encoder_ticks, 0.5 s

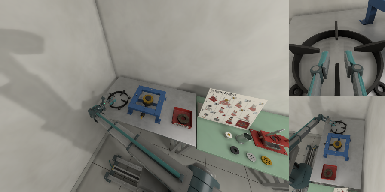R joints -72 75 167 175 -75 -80 -77, 500 693 66, 94 -20 -29, -20 -98 0, 28. Torso joints 631. Base. Camera 28 195 837, 62 21 -76, 33 -95 0
1226,2900,167,175,1192,1137,1170,28,631,0,0,2048

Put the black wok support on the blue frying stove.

1234,2867,174,182,1178,1151,1202,28,631,0,0,2048
